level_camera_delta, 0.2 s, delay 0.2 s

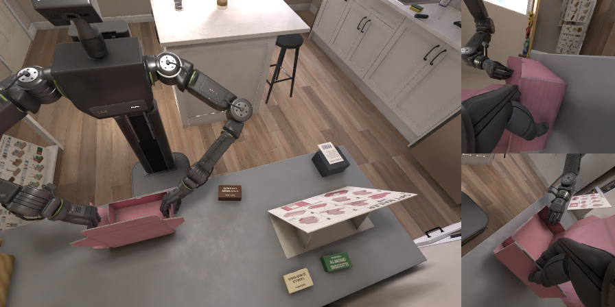R -434 757 192, -14 97 -21, 96 19 22, 0, tips 12 30 106, 16 42 105, 4 43 105, -11 43 104, -24 43 93. L -185 842 259, -5 80 -60, 97 17 15, 16, tips 13 -25 104, 18 -53 106, 3 -54 105, -11 -54 102, -23 -56 92. Base. Camera 1689, 6 84 55, 100 -7 0

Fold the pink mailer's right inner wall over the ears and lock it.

R481518495503498492509t500495499i498508500m500507500r502508500l500507500 L501507499498500499501t500500500i500500500m500500500r500500500l500500500 B500500500
